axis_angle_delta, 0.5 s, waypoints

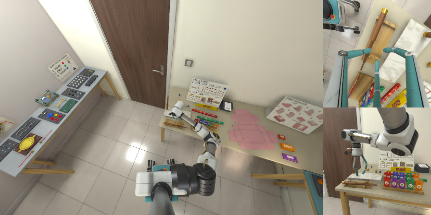R 555 -181 103, 0 0 -100, 93 -36 0, 43, tips 0 -27 199, 25 14 199, -25 14 200. Base. Camera 47 -11 1197, 53 -1 -85, -3 -100 0

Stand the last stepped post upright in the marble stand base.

position: -2.4 1.2 -3.4; rotation: 0.00 0.02 1.00 6.0; gripper: 3.9; thumb: 0.0 0.1 0.0; index: -0.2 -0.1 0.0; middle: 0.2 -0.1 0.0
base: 0.0 0.0 0.0
